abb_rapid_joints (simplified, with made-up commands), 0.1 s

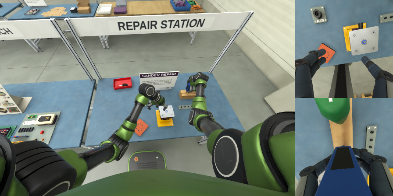R joints 23 31 60 19 -55 150, 680 -440 137, 0 0 -100, -100 -2 0, 35, tips 0 -27 144, 12 26 146, -12 26 146. L joints -34 13 104 38 -97 121, 445 -102 241, 3 -3 -100, -24 -97 2, 89, tips 0 54 146, 12 -53 147, -12 -53 147. Torso joints 813. Base. Head -4 58. Camera 105 -6 944, 53 -4 -85, -7 -100 0
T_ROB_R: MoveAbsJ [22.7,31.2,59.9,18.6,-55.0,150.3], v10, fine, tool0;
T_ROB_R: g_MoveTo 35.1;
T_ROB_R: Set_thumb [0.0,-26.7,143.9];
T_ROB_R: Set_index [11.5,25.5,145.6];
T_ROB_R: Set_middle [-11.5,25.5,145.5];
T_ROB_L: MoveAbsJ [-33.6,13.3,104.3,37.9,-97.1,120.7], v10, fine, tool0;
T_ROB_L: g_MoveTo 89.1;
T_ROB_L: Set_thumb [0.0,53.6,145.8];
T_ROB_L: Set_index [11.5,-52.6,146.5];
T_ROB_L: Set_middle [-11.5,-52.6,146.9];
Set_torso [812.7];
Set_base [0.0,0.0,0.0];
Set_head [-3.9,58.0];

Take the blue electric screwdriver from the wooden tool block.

T_ROB_R: MoveAbsJ [22.6,30.9,64.0,17.7,-58.7,151.8], v200, fine, tool0;
T_ROB_R: g_MoveTo 20.0;
T_ROB_R: Set_thumb [0.0,15.1,121.0];
T_ROB_R: Set_index [11.5,-7.5,132.1];
T_ROB_R: Set_middle [-11.5,-6.5,132.5];
T_ROB_L: MoveAbsJ [-36.6,7.3,113.2,35.6,-91.1,113.8], v400, fine, tool0;
T_ROB_L: g_MoveTo 90.2;
T_ROB_L: Set_thumb [0.0,54.2,145.7];
T_ROB_L: Set_index [11.5,-53.2,146.7];
T_ROB_L: Set_middle [-11.5,-53.2,147.0];
Set_head [-4.0,58.1];
